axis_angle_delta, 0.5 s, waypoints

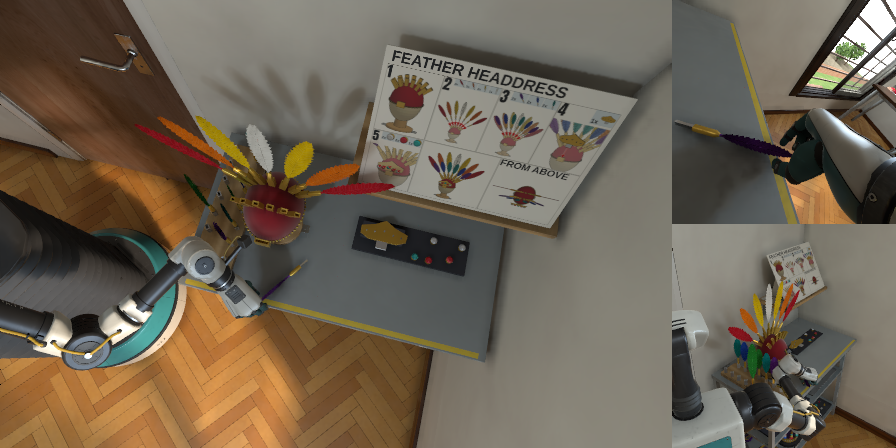R 406 -605 37, 15 -12 -98, -22 -97 9, 12, tips 15 27 124, 15 65 126, 6 44 74, -10 40 66, -22 39 60. Base. Camera 431 -827 1171, 22 18 -96, 65 -76 1

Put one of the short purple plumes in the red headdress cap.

position: 0.0 0.0 -0.2; rotation: -0.78 -0.49 -0.39 0.1; gripper: 0.5; thumb: 0.0 0.4 0.0; index: 0.0 -0.7 0.0; middle: 0.0 0.0 0.0; little: 0.0 0.0 0.0
base: 0.0 0.0 0.0
